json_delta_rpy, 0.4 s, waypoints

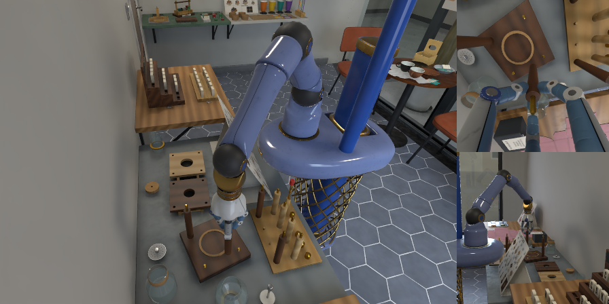R 427 378 191, 0 0 -100, -73 69 0, 16, tips 0 -16 146, 15 8 146, -13 7 146. Base. Camera 522 784 815, -17 -75 -64, -98 20 2

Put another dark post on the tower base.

{"arm": {"position": {"x": 42.0, "y": 8.3, "z": 2.2}, "rotation": {"roll": 0.0, "pitch": -0.3, "yaw": 42.1}, "grip": 0.01, "thumb": {"thumb_x": 0.0, "thumb_y": 12.9, "thumb_z": -7.0}, "index": {"index_x": -17.0, "index_y": -9.9, "index_z": -10.0}, "middle": {"middle_x": 17.0, "middle_y": -8.0, "middle_z": -10.0}}}
